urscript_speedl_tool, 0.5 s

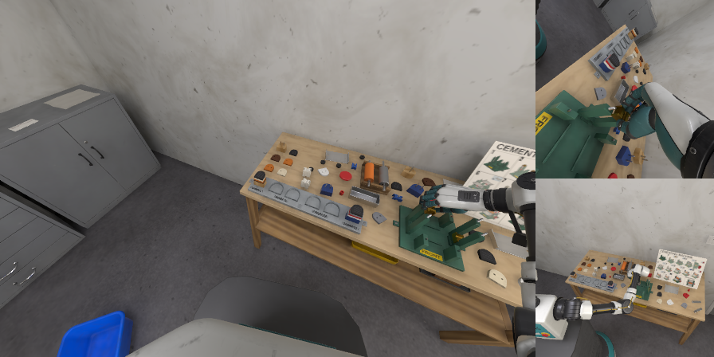R 558 536 321, 11 94 31, -91 -3 42, 17, tips 14 32 124, 21 64 125, 5 65 125, -12 60 122, -28 62 109. Base. Camera 687, -1 76 65, 100 1 0

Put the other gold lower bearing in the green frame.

speedl(in_tool([0.007, -0.001, 0.019, -0.01, 0.00, 0.00]), a=5)
rq_move(248)
set_thumb([0.000, 0.000, 0.000])
set_index([0.000, 0.000, 0.000])
set_middle([0.000, 0.000, 0.000])
set_ring([0.000, 0.000, 0.000])
set_little([0.000, 0.000, 0.000])
set_base([0.000, 0.000, 0.000])
